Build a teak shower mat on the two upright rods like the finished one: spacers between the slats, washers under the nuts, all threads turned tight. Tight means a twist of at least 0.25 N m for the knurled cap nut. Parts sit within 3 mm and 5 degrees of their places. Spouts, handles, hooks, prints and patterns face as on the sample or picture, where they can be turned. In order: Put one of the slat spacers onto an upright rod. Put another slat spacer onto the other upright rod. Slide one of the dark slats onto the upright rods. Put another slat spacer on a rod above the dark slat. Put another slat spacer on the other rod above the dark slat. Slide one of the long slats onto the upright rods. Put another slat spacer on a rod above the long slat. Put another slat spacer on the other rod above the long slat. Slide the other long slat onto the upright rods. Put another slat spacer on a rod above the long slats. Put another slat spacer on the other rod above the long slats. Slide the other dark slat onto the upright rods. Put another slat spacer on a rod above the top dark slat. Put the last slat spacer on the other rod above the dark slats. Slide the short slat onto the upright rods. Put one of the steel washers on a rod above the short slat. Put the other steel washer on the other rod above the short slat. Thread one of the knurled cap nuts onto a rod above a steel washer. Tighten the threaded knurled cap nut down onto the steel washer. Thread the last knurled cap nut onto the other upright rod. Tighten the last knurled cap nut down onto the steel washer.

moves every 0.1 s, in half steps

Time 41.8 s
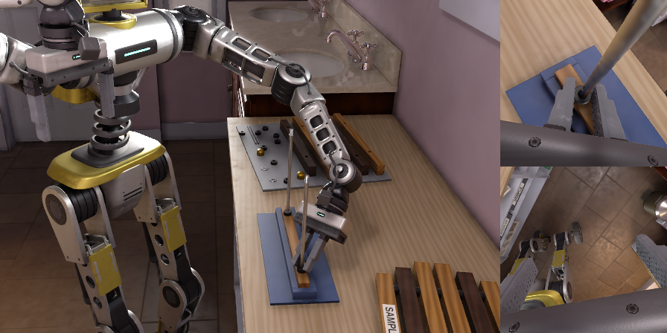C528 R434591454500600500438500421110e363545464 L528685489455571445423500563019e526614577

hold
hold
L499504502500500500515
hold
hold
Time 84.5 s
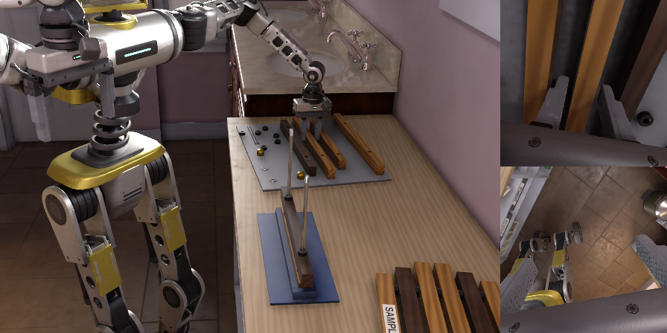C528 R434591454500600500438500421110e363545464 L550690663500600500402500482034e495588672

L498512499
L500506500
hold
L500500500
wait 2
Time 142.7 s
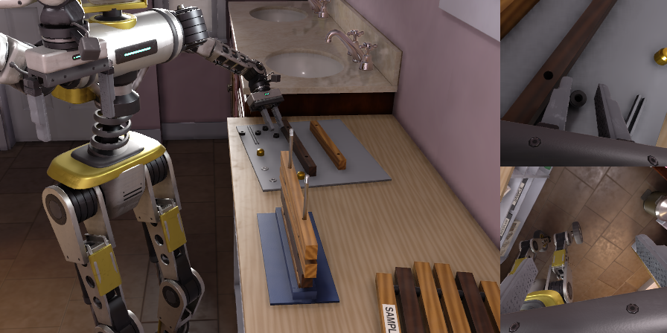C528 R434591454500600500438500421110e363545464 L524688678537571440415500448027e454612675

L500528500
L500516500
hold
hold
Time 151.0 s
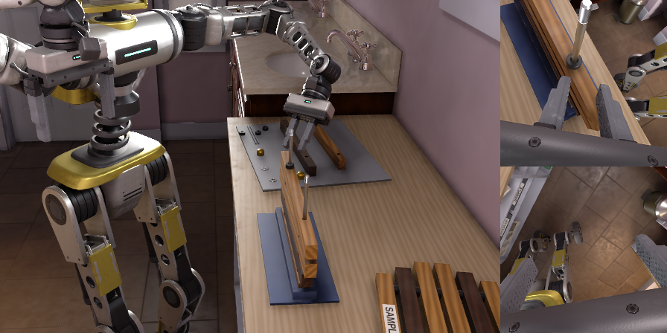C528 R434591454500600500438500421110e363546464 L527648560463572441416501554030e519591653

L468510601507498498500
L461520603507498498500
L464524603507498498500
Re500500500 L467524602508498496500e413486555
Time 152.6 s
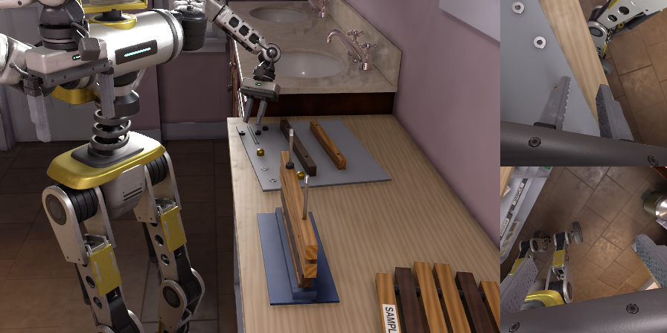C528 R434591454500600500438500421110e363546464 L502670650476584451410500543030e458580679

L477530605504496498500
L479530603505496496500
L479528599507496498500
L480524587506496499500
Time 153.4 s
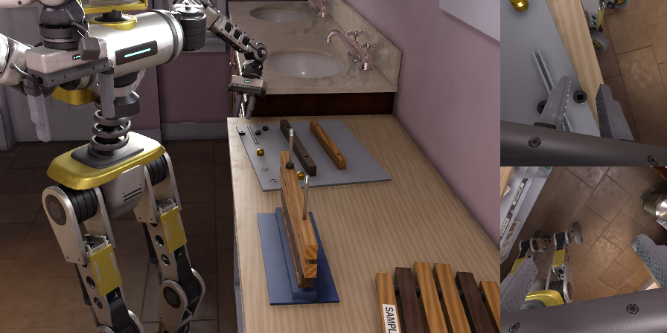C528 R434591454500600500438500421110e363546464 L495679682480586453408500539030e456587680

L500502507
hold
hold
hold
L499520502
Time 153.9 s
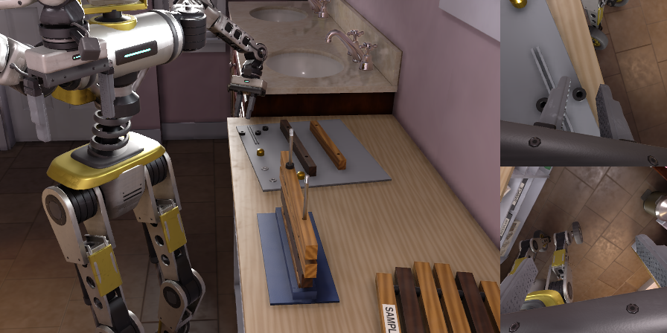C528 R434591454500600500438500421110e363546464 L495679682480587454408500539030e457587680

L498538503
L500550503
L500552503
L500542500
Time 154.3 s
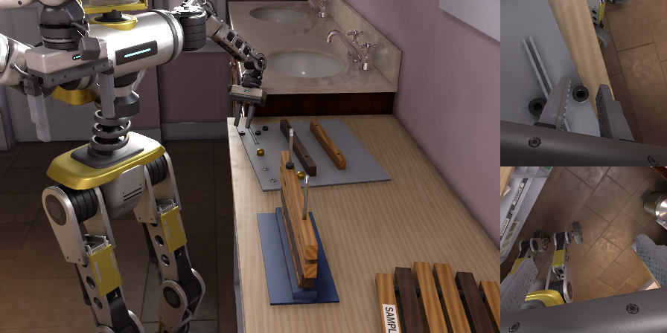C528 R434591454500600500438500421110e363546464 L494689683480586454408500539030e460594679

L500528500
L499514502
L500506500
hold
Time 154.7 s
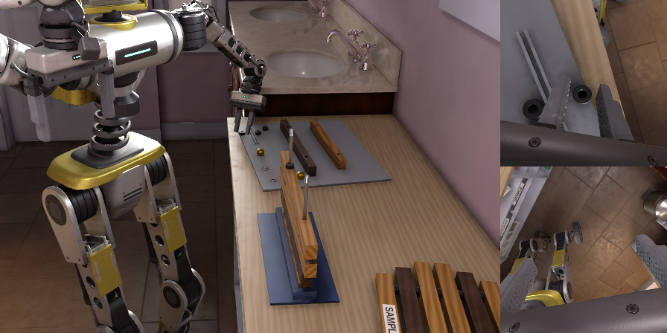C528 R434591454500600500438500421110e363546464 L494693683480586454408500539030e461597679

hold
hold
L500500500500500500484
hold
hold
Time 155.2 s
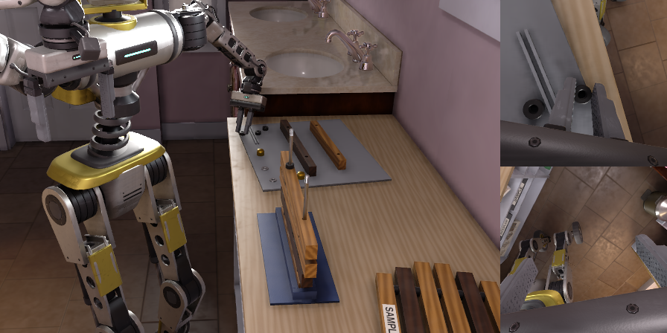C528 R434591454500600500438500421110e363546464 L494693683480587454408500539019e461597679

hold
hold
L500500500500500500493
L499500502500500500504
hold
L500500500
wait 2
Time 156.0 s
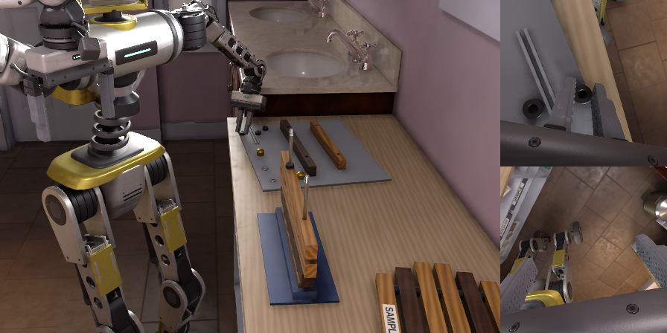C528 R434591454500600500438500421110e363546464 L494693683480586454408500539019e461597679

L500480500
L501458498e482472501
L505434486
L513422469
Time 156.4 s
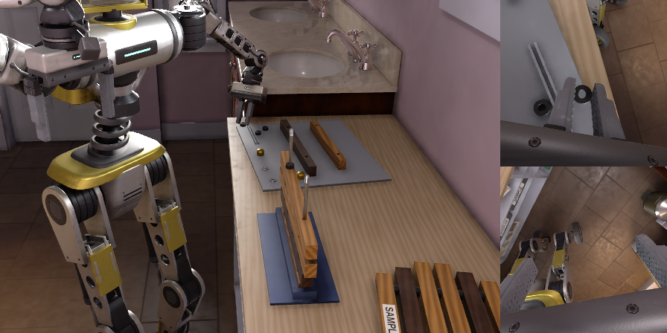C528 R434591454500600500438500421110e363546464 L495683681480587454408500539019e458591680

L525432442
L536452417
L543466405
L544470403e513484499
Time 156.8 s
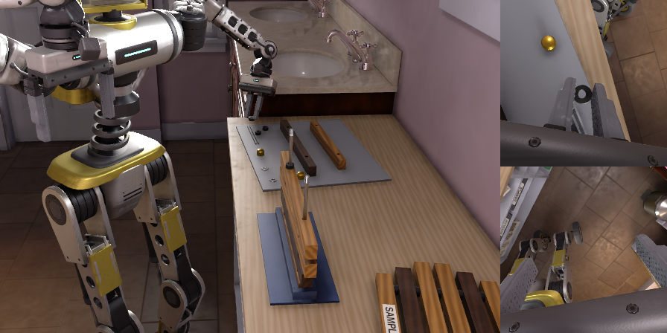C528 R434591454500600500438500421110e363546464 L503672663480587454408499540019e458581679

L545472402
L545472402
L544472403
L544472403500498500500
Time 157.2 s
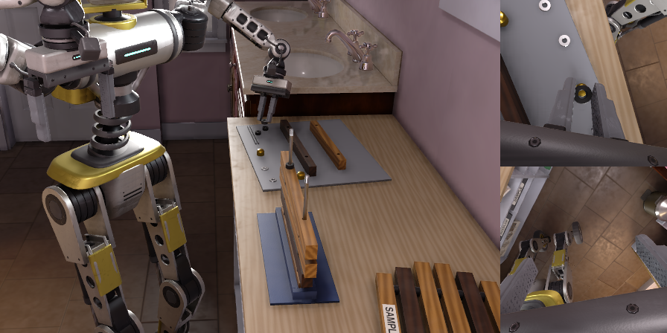C528 R434591454500600500438500421110e363546464 L513666642480587454408500539019e464578679

L544472403
L544472403e551510495
L544472403
L544470403
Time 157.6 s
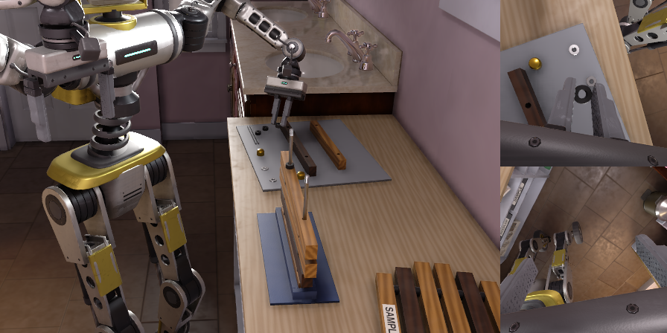C528 R434591454500600500438500421110e363546464 L523660621480587454408499539019e476579678

L542470402
L541472401
L538472401498498499500
L533470400
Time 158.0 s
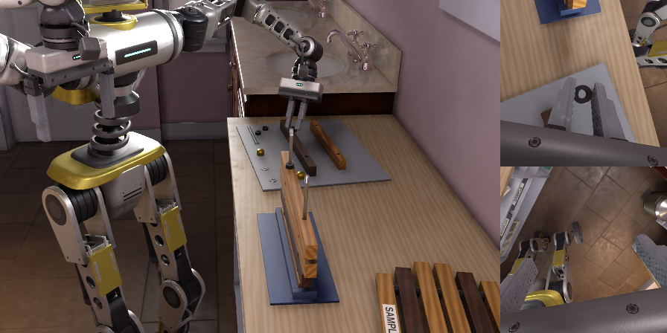C528 R434591454500600500438500421110e363546464 L531654600481587454408500538019e491582674

L530470398500498500500
L529470397500496500500
L524470396
L519468397498496499500
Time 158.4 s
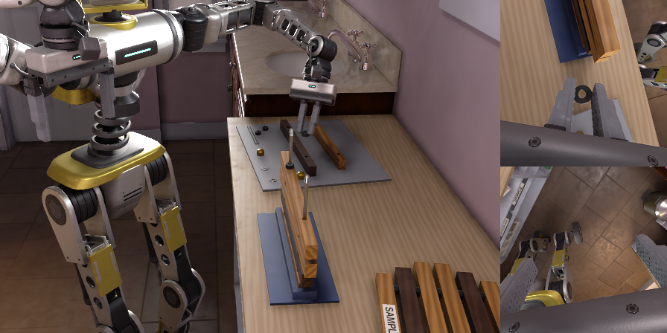C528 R434591454500600500438500421110e363546464 L537647577481587454407500537019e508587664

L514468396500494500500
L511468394500494500500e567514433
L508470394500494500500e562506426
L504470394498494499500e556504420
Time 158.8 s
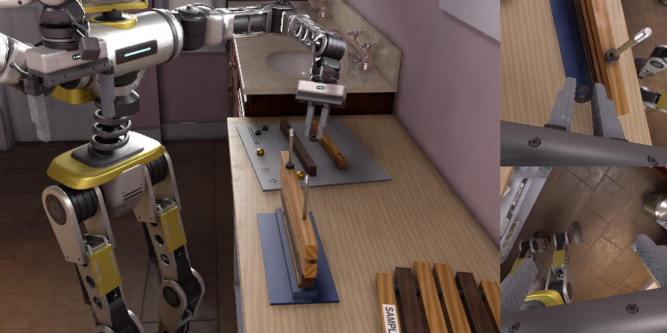C528 R434591454500600500438500421110e363545464 L539640554483587453405499533019e522591649

L498470394498492499500e550500418
L495468395498492499500
L493468395500492500500
L488470395500492500500
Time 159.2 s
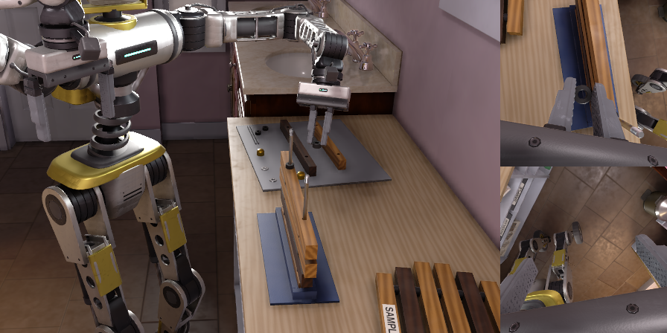C528 R434591454500600500438500421110e363546464 L538633531486587452404499527019e532590630

L484470394498492499500
L481470397498492499500
L480468399500492500500
L479470403500492500500
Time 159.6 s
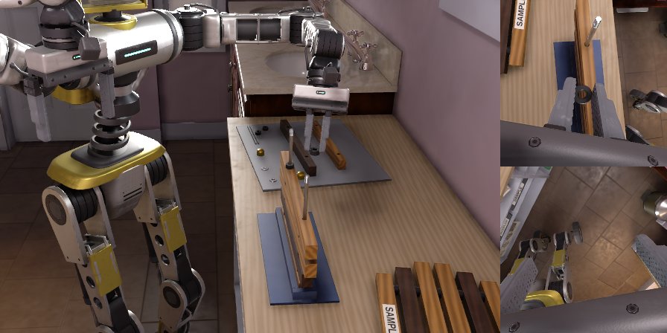C528 R434591454500600500438500421110e363546464 L534627508489587452402499522019e536588609

L481474414498492499500
L485480429498492499500
L490486450
L493490470500498500500
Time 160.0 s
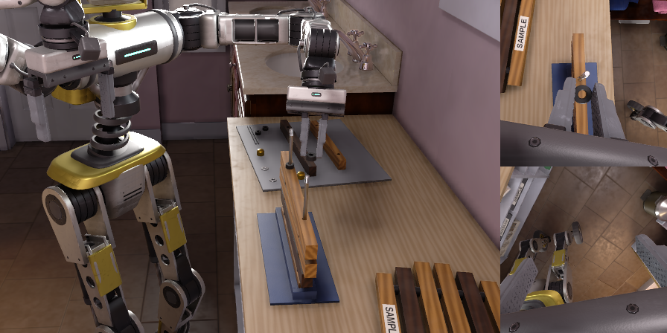C528 R434591454500600500438500421110e363546464 L531623494491587451401500517019e536585594

L498496486
L499498494
hold
L500500500
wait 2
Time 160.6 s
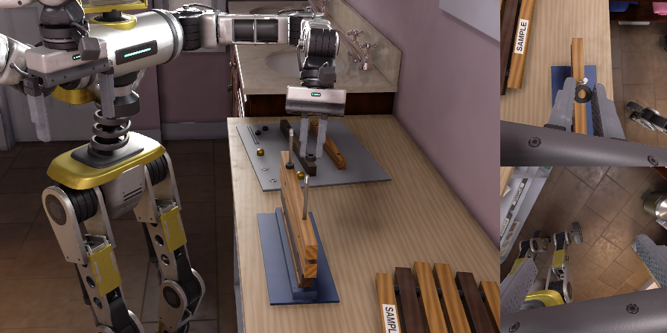C528 R434591454500600500438500421110e363546464 L531622493491587451401500517019e535585591

L495512489
L491522478
L491524478
L493520485
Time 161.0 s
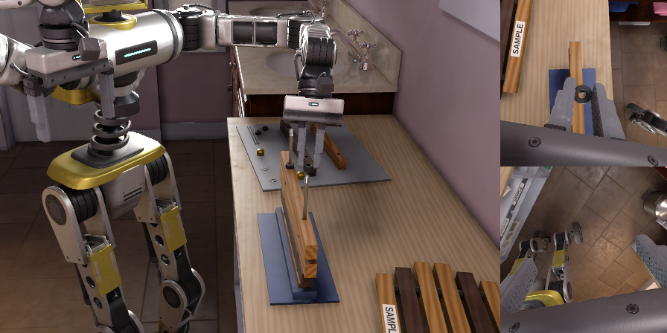C528 R434591454500600500438500421110e363546464 L529626489491587451401500517019e535586588

L496516492e499500492
L500514497
L500514500
L500520503
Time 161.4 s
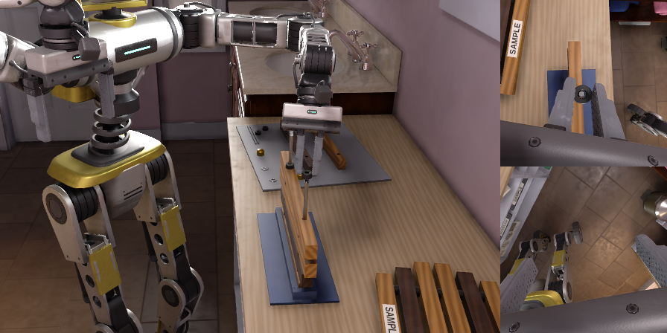C528 R434591454500600500438500421110e363545464 L529630489491587451401500517019e534587588

L500532500
L500550500
L500568500
L500576500
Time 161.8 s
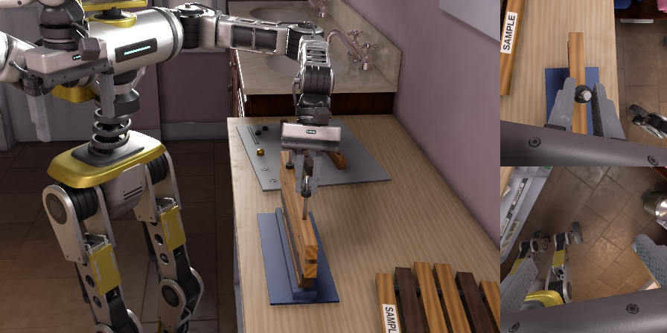C528 R434591454500600500438500421110e363545464 L529642489491587451401500517019e534592588

L500568500
L500554500
L500538500
L500526500
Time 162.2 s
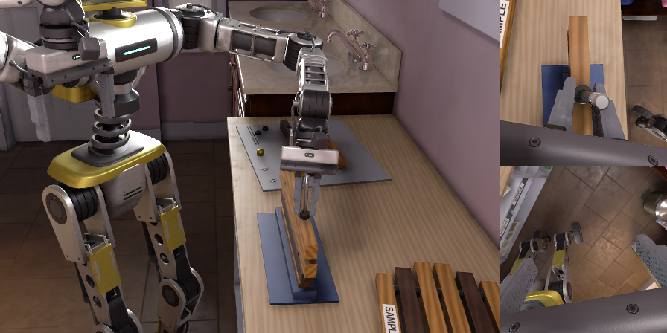C528 R434591454500600500438500421110e363545464 L529652489491587451401500517019e534598588

L500512500
hold
hold
L500502500500500500515
hold
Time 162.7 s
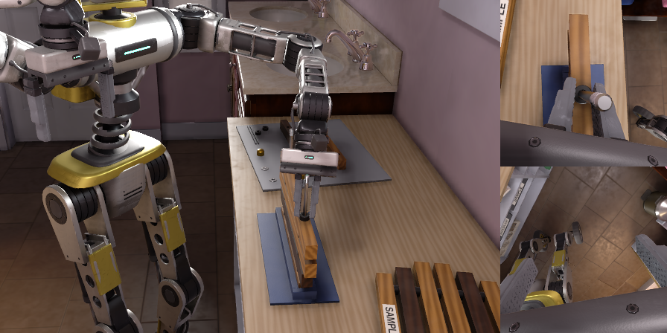C528 R434591454500600500438500421110e363545464 L529653489491586450401500517025e533599588

hold
L500500500
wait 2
L502484511500498500503
L508470526
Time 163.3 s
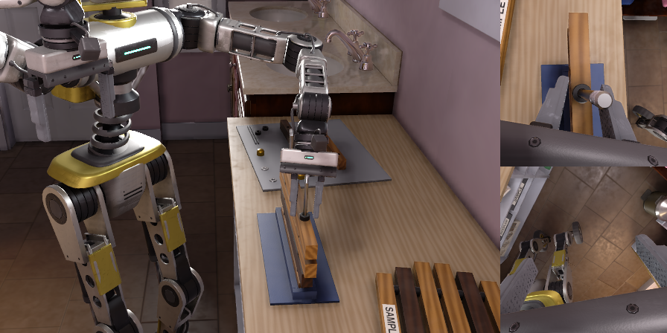C528 R434591454500600500438500421110e363545464 L529653489491587451401500517034e534598589

L527466545503500500500
L545474560506502499500
L561498569508500499500
L570520574511498498500
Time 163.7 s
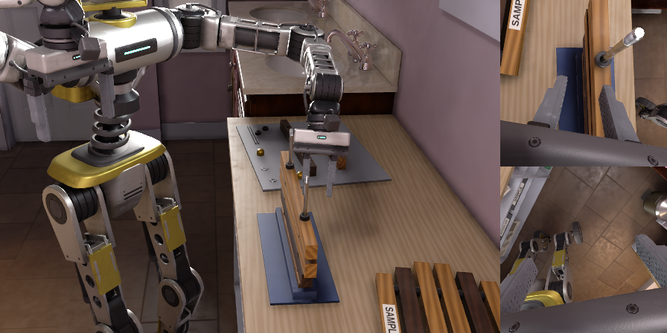C528 R434591454500600500438500421110e363545464 L538648502492588454401500516037e536595599

L564532582513498499500
L554532589513496499500
L543530596512494497500
L534528602512494497500
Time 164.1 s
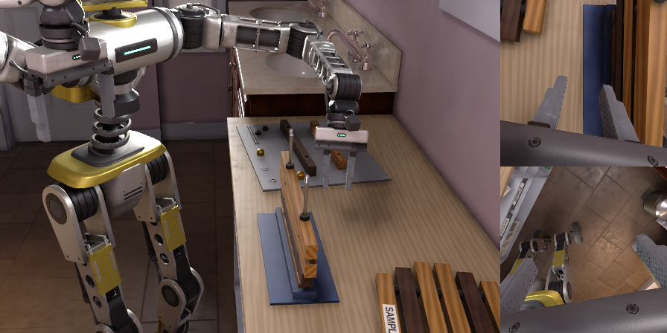C528 R434591454500600500438500421110e363545464 L550654521495592462401500513037e536596612

L523528607513494499500
L516526606513492499500
L509522606511492498500
L502520608511492498500e477486575
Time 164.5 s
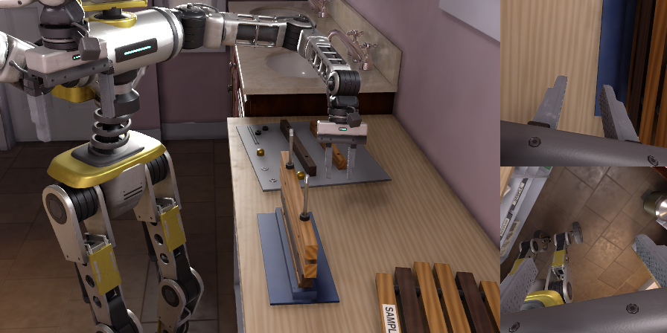C528 R434591454500600500438500421110e363545464 L554660544498595470400500508037e532595628

L498520610513490499500
L495520608512490501500
L489520609512490501500
L485518608512492501500
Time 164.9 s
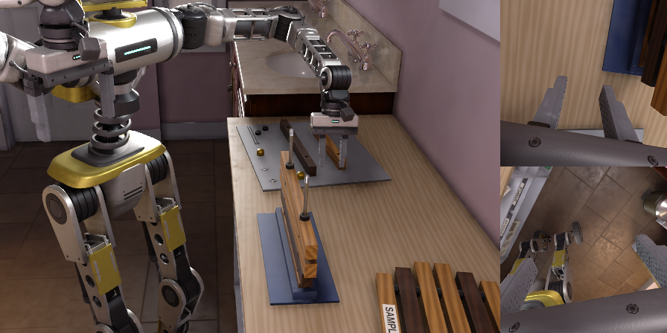C528 R434591454500600500438500421110e363545464 L553664568500597478400500501037e525593644

L483518607512492501500
L485518608512490501500
L485518608512490501500
L483516607510490500500
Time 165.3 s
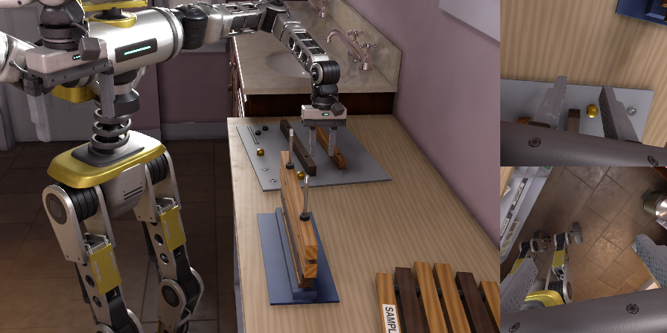C528 R434591454500600500438500421110e363545464 L549668592501599486400500494037e514590658

L483516607510490500500
L483516607512490501500
L485518605512490501500
L485516601510492503500
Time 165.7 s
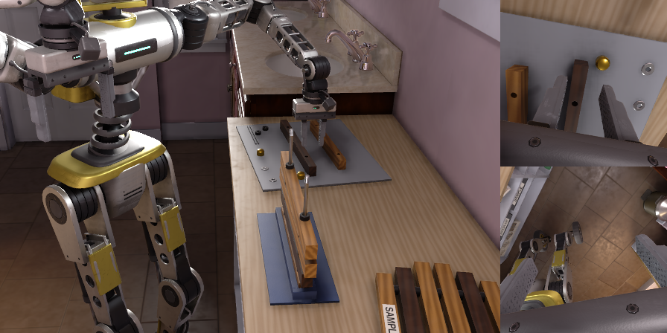C528 R434591454500600500438500421110e363545464 L545672615501600494401500486037e503585668

L488512591509494502500e459488525
L488512573507494500500e467494518
L493508550504494501500
L495504531
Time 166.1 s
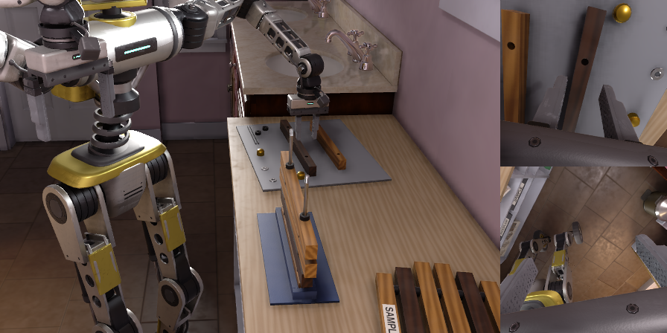C528 R434591454500600500438500421110e363545464 L543674631500600499402500482037e495583672

L497502518502498501500
hold
hold
L500500500
hold
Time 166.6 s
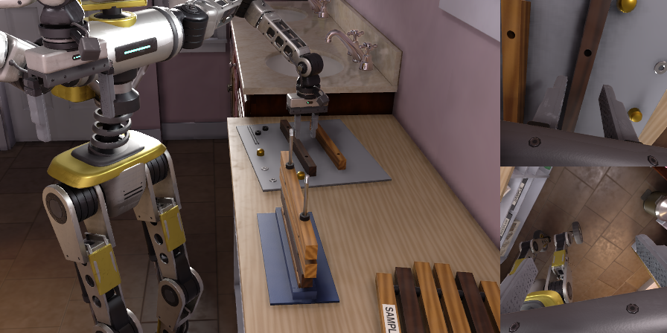C528 R434591454500600500438500421110e363545464 L542674633500600499402500481037e494582672

hold
L497504515
L494508532
L490514554
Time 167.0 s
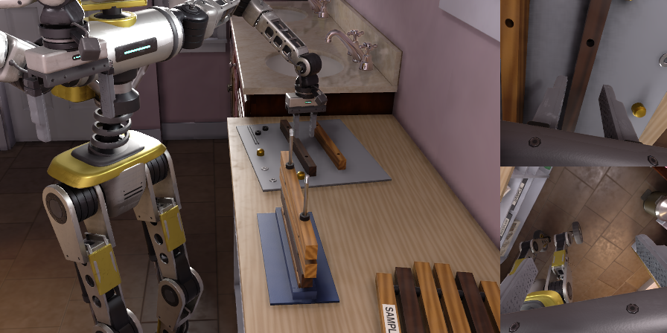C528 R434591454500600500438500421110e363545464 L542675638500600499402500481037e493581673

L488518571
L487520582
L486522584501502498500e470492510
L485526574e480502507
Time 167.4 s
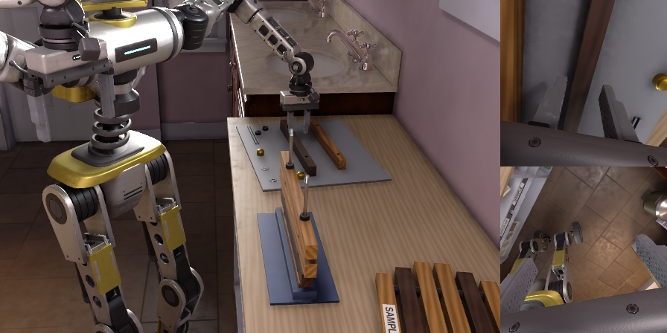C528 R434591454500600500438500421110e363545464 L538680655500600500402500481037e487579675

L490532554
L496540529
L498544509
L500534500
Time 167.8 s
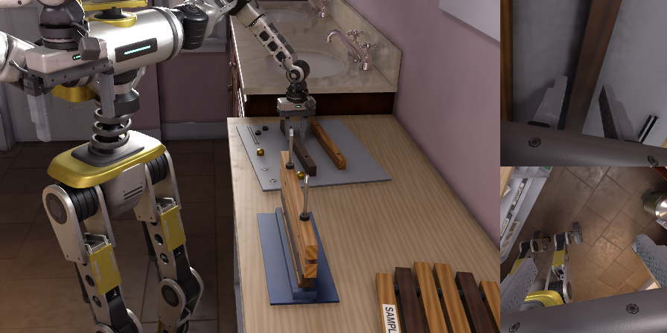C528 R434591454500600500438500421110e363545464 L537689661500600500402500482037e489581675

L501522498
L500512500
L500506500
hold
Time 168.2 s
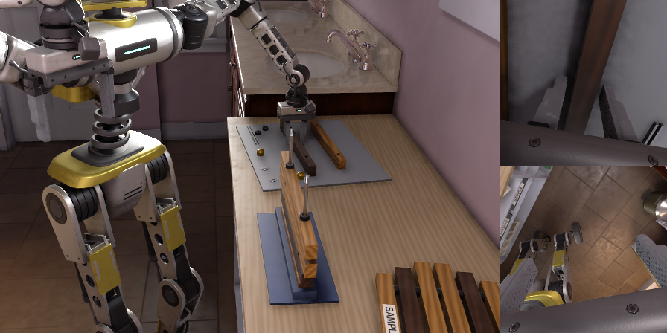C528 R434591454500600500438500421110e363545464 L537691661500600500402500482037e491582674

hold
hold
L500500500500500500480
hold
hold
hold
hold
L500500500500500500493
L500500500500500500504
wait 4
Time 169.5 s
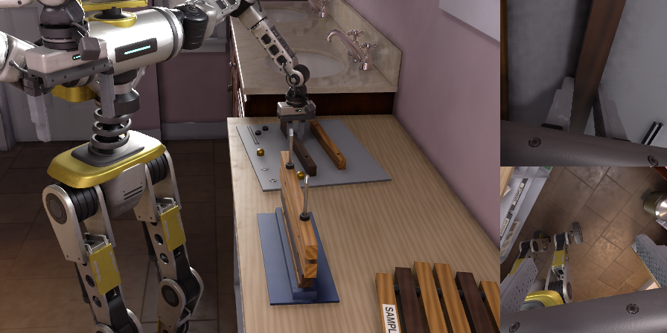C528 R434591454500600500438500421110e363545464 L537691661500600500402500482022e491582674

L500480500
L500456497
L500430490
L504414478e459482512
